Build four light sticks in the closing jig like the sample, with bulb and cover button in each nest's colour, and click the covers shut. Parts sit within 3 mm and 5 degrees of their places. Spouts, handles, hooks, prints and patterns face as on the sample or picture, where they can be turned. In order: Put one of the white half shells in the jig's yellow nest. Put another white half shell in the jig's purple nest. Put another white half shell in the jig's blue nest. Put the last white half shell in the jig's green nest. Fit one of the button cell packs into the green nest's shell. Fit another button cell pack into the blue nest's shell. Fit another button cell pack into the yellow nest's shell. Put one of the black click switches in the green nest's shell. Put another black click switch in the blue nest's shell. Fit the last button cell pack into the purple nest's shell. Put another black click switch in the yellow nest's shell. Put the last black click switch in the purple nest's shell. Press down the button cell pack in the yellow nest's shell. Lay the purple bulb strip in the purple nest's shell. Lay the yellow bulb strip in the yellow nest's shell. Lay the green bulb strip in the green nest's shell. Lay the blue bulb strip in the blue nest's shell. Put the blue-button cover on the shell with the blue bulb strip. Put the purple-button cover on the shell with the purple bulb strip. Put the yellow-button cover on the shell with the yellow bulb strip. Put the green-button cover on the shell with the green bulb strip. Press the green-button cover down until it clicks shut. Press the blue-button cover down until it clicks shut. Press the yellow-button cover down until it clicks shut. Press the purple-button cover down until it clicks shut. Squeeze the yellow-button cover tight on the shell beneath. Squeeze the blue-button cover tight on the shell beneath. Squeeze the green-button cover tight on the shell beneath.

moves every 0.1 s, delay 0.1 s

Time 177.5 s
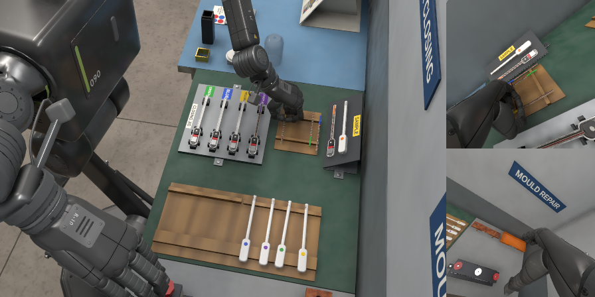C553 R469653320500600500593500464096t515488623i521606624m504606625r487607622l472604602e372627318 L545776481500600499401500513000t518462606i520447608m506456572r490459564l479461558e499684548

hold
L500497500
L500494500
L499487500
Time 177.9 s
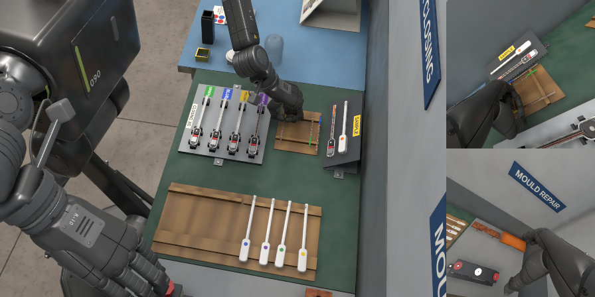C553 R469653320500600500593500464096t515488623i521606624m504606625r487607622l472604602e372627318 L545775481500600499401500513000t518462606i520447608m506456570r491459562l478460556e499684548

L494482501e500487507
L482483503499500501500
L469488506
L458494509498499501500
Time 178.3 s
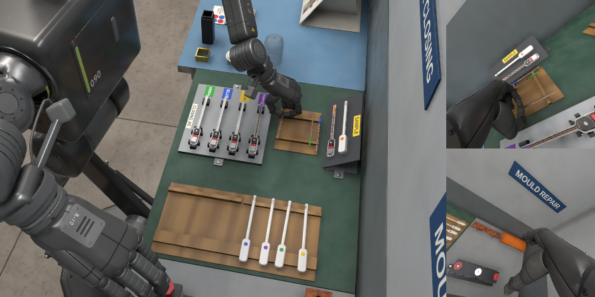C553 R469653320500600500593500464096t515488623i521606624m504606625r487607622l472604602e372627318 L542769482500600499401500513000t518462606i520447608m506456570r491459562l478460556e499679551

L455498509497499501500
L457501509497499501500
L463502507497499501500
L473503505
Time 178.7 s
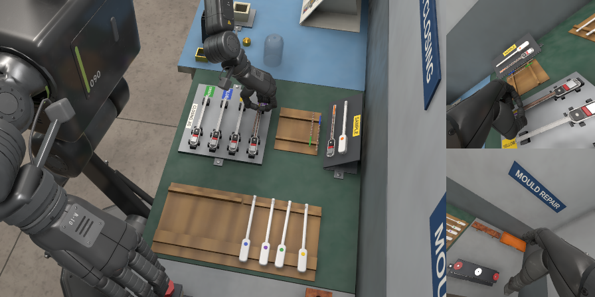C553 R469653320500600500593500464096t515488623i521606624m504606625r487607622l472604602e372627318 L526768485499600496401500512000t518462606i520447608m506456570r491459562l478460556e493676556

L481504504498500501500
L489503502
L495502501
hold
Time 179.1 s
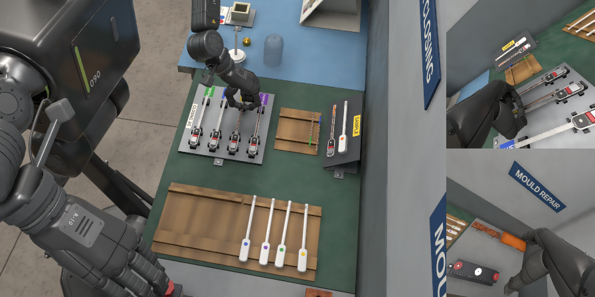C553 R469653320500600500593500464096t515488623i521606624m504606625r487607622l472604602e372627318 L515769487499600493401499512000t518462606i520447608m506456570r491459562l478460556e490675558

hold
L501500500
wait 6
L501503500502501500500
L501507500504502499500
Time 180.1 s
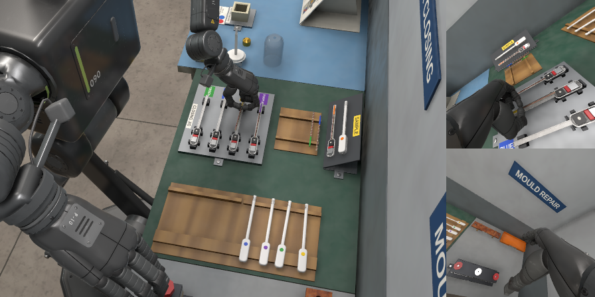C553 R469653320500600500593500464096t515488623i521606624m504606625r487607622l472604602e372627318 L515770487498600493401499512000t518462606i520447608m506456570r491459562l478460556e490675558

L501507500504501499500
L501505500503498499500
L500503500503497500500
L500502499503497500500
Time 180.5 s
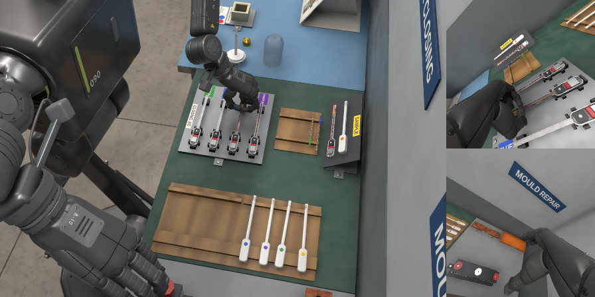C553 R469653320500600500593500464096t515488623i521606624m504606625r487607622l472604602e372627318 L515772487500600498401500512000t518462606i520447608m506456570r491459562l478460556e491678556

L501501500504498499500
L501501499503498499500
hold
L501501500
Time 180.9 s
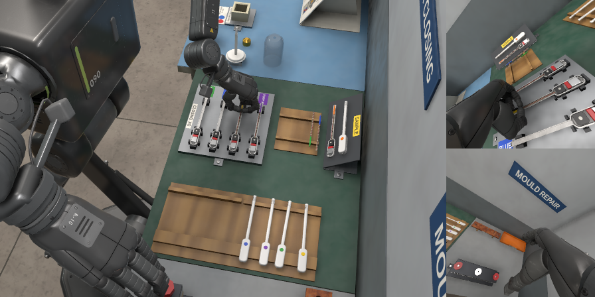C553 R469653320500600500593500464096t515488623i521606624m504606625r487607622l472604602e372627318 L515773487501600502400501509000t518462606i520447608m506456570r491459562l478460556e491681555

L501501501499500501500
L501501500498500501500i500501500m500500499r500500499
Lt500499500
Lt500501500i500499500m500500501r500500501
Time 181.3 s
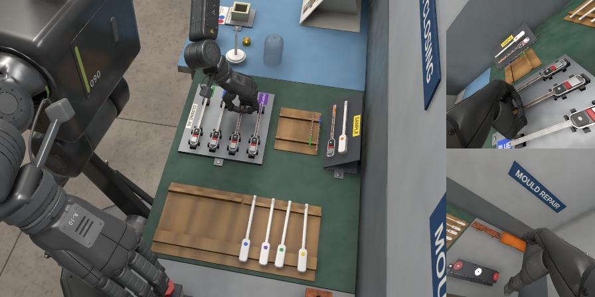C553 R469653320500600500593500464096t515488623i521606624m504606625r487607622l472604602e372627318 L515773487500600501400500508000t518462606i520447608m506456570r491459562l478460556e491681555

Lt500502500i500498500m500500501r500500501
Lt500503500i500497500
L501500500t500503500i500497500
Lt500503500i500497500
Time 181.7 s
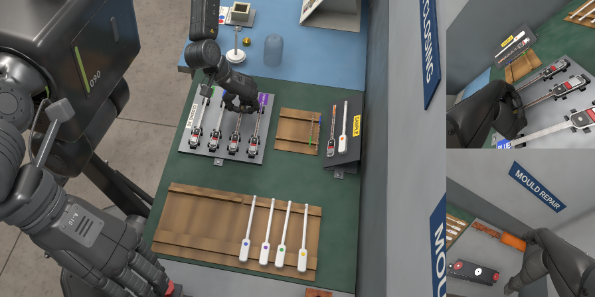C553 R469653320500600500593500464096t515488623i521606624m504606625r487607622l472604602e372627318 L515773487500600501400500508000t517464606i520446608m506456570r491460562l478460556e491681555

Lt500501500i499496500m500500501r500500501l500500501
Lm500500503r500500502l500500502
Lm500500503
Lm500500503r500500502l500500502
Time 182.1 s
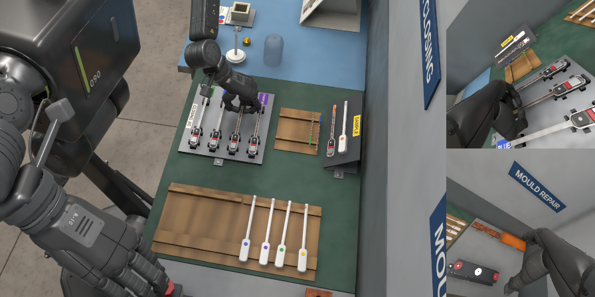C553 R469653320500600500593500464096t515488623i521606624m504606625r487607622l472604602e372627318 L515773487500600501400500508002t517466606i519441608m506456571r491460563l478460557e491681555

Lr500500502
Ll501501502
hold
L501499500
L501497500
L502493500500502501500
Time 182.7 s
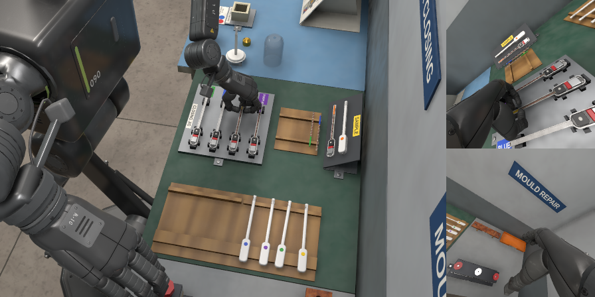C553 R469653320500600500593500464096t515488623i521606624m504606625r487607622l472604602e372627318 L515773487500600501400500508002t517466606i519441608m506456574r491460566l479461560e491681555

L503487499500504502500
L507484497501511506500t500501500i499498500
L513485495503522512500
L519488492505531516500
